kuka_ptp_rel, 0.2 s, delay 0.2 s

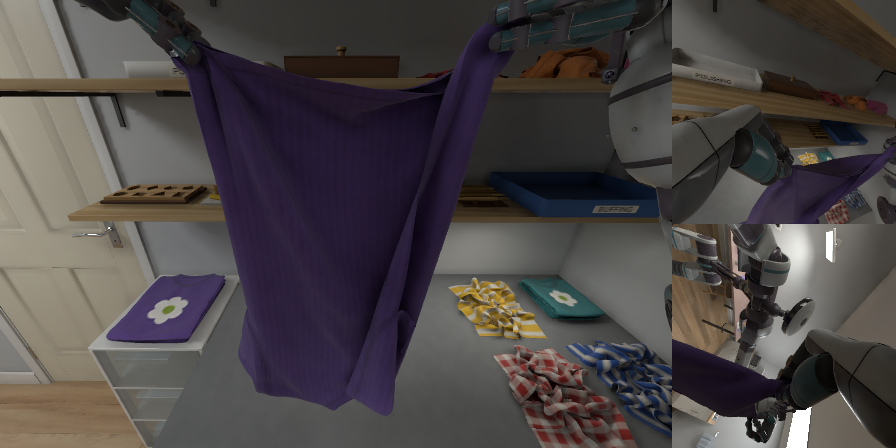R joints 92 39 -17 94 153 -95 -110, 518 -181 1592, 13 97 -20, -99 14 0, 0, tips 21 48 154, 31 63 155, 7 62 153. L joints 102 55 -28 114 100 -85 78, 543 170 1580, -4 -77 -63, -100 5 0, 0, tips 19 -48 154, 30 -62 155, 3 -61 154. Torso joints 523. Base. Head 0 26. Camera 177 0 1530, 90 0 -44, 0 -100 0

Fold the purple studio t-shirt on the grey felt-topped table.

R: PTP_REL {A1 -3.59, A2 -0.15, A3 4.00, A4 3.83, A5 -1.01, A6 0.63, A7 2.12}
L: PTP_REL {A1 -3.27, A2 1.83, A3 2.84, A4 1.69, A5 3.92, A6 0.85, A7 -4.94}
L: GRIP(0.1)
